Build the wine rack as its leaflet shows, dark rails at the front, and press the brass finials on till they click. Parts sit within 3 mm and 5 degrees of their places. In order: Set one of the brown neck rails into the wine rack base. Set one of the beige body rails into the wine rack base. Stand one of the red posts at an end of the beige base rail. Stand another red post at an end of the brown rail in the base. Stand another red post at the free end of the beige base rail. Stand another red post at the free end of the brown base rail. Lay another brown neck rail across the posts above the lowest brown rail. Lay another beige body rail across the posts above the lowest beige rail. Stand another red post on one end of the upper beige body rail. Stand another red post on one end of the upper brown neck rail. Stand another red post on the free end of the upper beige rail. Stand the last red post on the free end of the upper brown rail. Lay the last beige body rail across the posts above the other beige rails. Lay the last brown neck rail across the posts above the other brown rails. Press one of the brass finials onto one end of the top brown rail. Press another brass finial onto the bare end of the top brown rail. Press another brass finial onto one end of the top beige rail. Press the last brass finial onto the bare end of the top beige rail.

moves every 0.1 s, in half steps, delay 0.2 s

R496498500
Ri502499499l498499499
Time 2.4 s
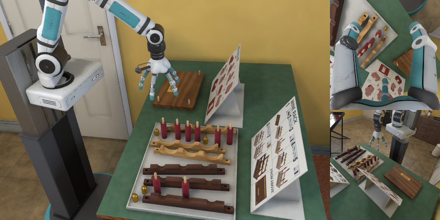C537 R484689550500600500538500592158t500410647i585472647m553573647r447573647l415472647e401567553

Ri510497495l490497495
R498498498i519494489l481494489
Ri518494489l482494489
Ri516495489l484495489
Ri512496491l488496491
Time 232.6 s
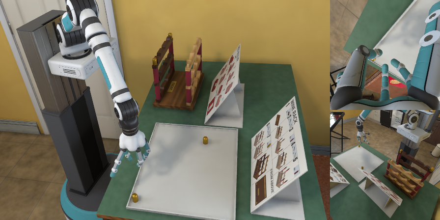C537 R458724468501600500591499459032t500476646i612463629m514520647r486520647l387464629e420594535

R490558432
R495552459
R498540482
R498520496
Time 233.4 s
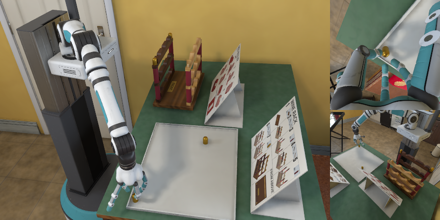C537 R455741447501600500591500458032t500476646i612463629m514520647r486520647l387464629e419621522

hold
R502496504
R501496506
hold
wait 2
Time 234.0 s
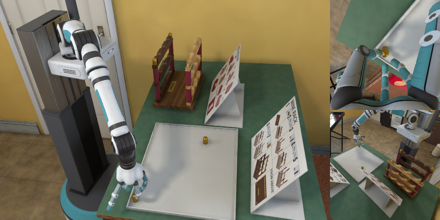C537 R455741447501600500591500458032t500476646i612463629m514520647r486520647l387464629e419620523

R500508504500500502500
R499518506
R500524504
R500522502
R500522504
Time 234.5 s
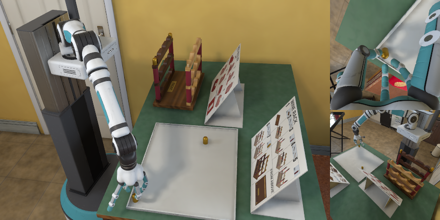C537 R455743447500600500591500458032t500476646i612463629m514520647r486520647l387464629e420622523

R500516502
R500508504
R498502504
hold
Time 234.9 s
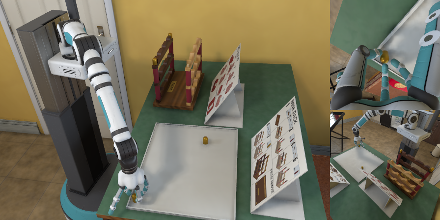C537 R456748447500600500591500458032t500476646i612463629m514520647r486520647l387464629e420626522

hold
R500496502t500501500m499498500r501498500
Rt500505500m497495500r503496500
Rt500508500m495493500r505493500
Rt500510500m497495500r503496500
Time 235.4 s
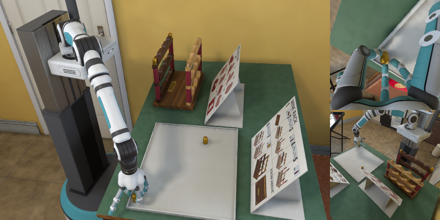C537 R456749447500600500591500458031t500476646i612463629m513519647r486519647l387464629e420626522

Rt500505500m497495500r503495500
Rt500506496m496494496r504494496l501500501
Rt500518487i496501503m489484488r511484488l503501503
Rt500528479i494502505m484478481r516477481l506502505
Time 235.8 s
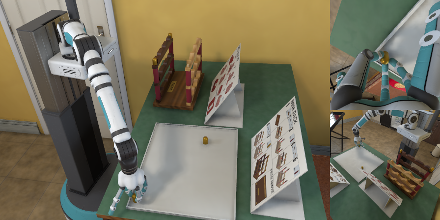C537 R456749447500600500591500458021t500483648i612463629m511515648r489516648l387464629e420626522

R500494502t500528479i494502505l506502505
R500478502t500530476i494502505m483477480r517476480l506502505
R500456504t500531476i494502505m482476479r518475479l506502505
R501428508i494502504r518475478l506502504
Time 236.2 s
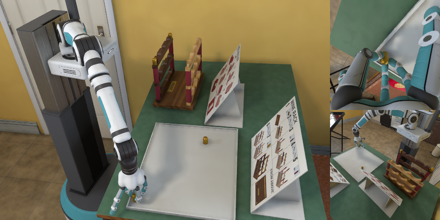C537 R456748447500600500591500458017t500484645i607465634m509513646r490514646l393465634e420626522

R502406514i494502504l506502504
R507394523i494502504l506502504
R510392535i493502504l507502504
R514398550i493502504l507502504
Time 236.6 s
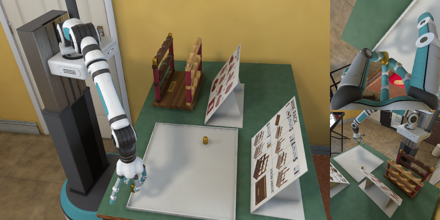C537 R456732449500600500591500458017t500484645i599467640m509513646r490515646l400468639e420614524

R519406561500498500500i495502503l507502504
R526416571i495502502l506502503
R529426582502498500500
R530438590502498500500
